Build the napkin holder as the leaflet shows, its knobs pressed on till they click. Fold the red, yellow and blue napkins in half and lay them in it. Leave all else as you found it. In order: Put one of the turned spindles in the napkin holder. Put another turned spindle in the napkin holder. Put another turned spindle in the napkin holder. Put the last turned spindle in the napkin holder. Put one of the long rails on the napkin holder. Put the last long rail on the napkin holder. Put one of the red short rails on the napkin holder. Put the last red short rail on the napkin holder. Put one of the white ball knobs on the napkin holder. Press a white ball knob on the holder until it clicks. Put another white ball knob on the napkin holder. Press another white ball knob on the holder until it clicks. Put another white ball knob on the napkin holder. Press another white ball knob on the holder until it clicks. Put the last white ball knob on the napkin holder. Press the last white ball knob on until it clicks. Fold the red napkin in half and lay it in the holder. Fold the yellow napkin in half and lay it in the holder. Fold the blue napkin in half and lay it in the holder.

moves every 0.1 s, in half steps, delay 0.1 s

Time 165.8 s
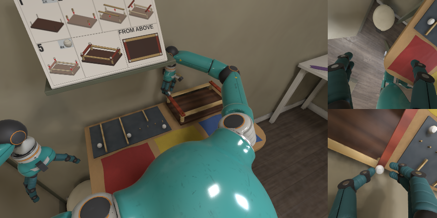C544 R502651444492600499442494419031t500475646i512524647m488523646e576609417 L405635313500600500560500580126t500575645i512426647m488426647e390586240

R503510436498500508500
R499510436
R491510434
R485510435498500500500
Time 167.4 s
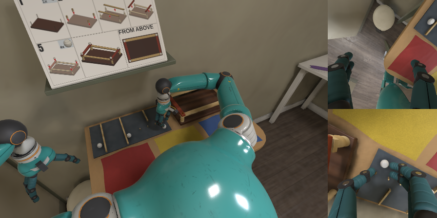C544 R494667401498600502441500419031t500475646i512524647m488523646e567618419 L405635313500600500560500580126t500575645i512426647m488426647e390586240

R500504498
hold
hold
R500504500
R500508502
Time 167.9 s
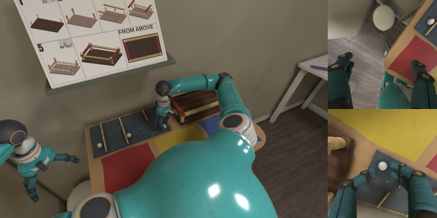C544 R494669400498600502441500419031t500475646i512524647m488523646e567619419 L405635313500600500560500580126t500575645i512426647m488426647e390586240

R502514502e504498500
R502516502
R500516500
R500518500
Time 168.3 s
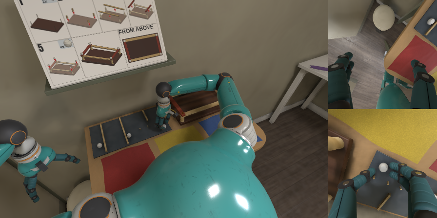C544 R494671401498600502441500419031t500475646i512524647m488523646e568619419 L405635313500600500560500580126t500575645i512426647m488426647e390586240

R500516500
R500510500
hold
hold
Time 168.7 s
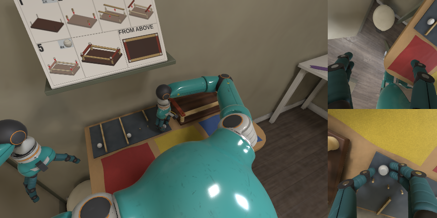C544 R494674400498600502441500419031t500475646i512524647m488523646e568620419 L405635313500600500560500580126t500575645i512426647m488426647e390586240

Rt500505500i500495500m500497501
Rt500506500i500494500m500496501
Rm500496500
Rt500506500i500494500m500494500
Rt500506500i500494500m500494500
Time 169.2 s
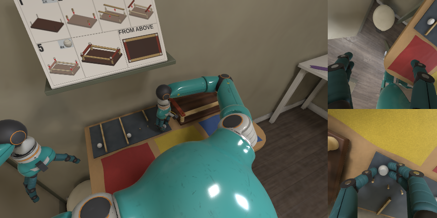C544 R494674400498600501441500419022t500480646i512519647m488520647e568620419 L405635313500600500560500580126t500575645i512426647m488426647e390586240

Rt500506500i500494500m500495500
Rt500501500i500494500m500494500
Rt500503499i500497499m500497499
Rt500506497i500496498m500496498
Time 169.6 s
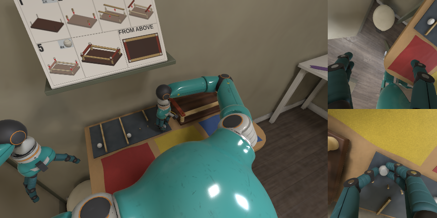C544 R494674400498600501441500419014t500484646i512515648m488516647e568620419 L405635312500600500560500580126t500575645i512426647m488426647e390586240

Rt500511495i500494497m500495497
Rm500494497
Ri500493498m500493498
Rm500493498
